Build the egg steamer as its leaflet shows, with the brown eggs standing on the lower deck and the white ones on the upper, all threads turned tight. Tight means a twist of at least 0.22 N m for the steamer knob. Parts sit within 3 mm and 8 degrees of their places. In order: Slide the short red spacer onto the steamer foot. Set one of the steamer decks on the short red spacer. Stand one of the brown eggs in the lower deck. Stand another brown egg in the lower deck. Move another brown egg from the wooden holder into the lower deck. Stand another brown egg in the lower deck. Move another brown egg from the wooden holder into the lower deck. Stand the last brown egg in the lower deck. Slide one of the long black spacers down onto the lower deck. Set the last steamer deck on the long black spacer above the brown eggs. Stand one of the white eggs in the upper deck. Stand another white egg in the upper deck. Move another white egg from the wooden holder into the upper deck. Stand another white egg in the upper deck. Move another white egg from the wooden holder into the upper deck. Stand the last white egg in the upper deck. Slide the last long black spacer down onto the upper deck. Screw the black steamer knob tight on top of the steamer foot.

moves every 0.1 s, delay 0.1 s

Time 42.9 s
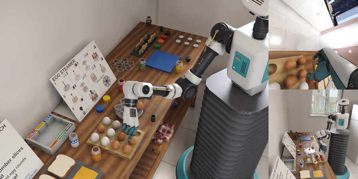C542 R487785487462591486534500406033t515513624i515580625m506543574r490540566l479540559e563762545

R500503492
R501503496
R500501498500500500500
hold
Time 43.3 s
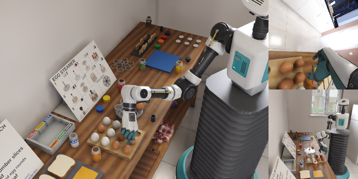C542 R486787482462591485537500407033t515513624i515580625m506543574r490540566l479540559e562760542

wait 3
R502498500
hold
R502498500
hold
hold
R503508498
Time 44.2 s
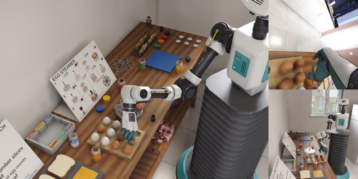C542 R486787483462591485537500407033t515513624i515580625m506543574r490540566l479540559e562760542

R504519496
R504529496
R503534497
R503531498
